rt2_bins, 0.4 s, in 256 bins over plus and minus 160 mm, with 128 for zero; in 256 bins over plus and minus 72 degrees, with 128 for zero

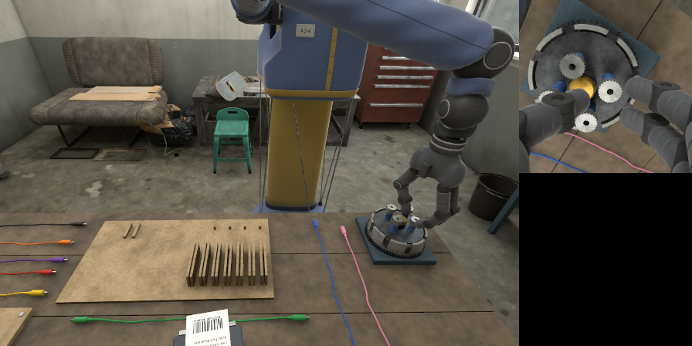R 731 190 131, 1 1 -100, 87 50 1, 30, tips 0 -26 177, 15 28 179, -15 25 178. Base. Camera 1229 -189 579, -82 -1 -57, -2 100 1

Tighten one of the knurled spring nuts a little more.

0 128 128 130 128 128 128 209 128 128 128 128 127 128 128 128 128 128 128 128
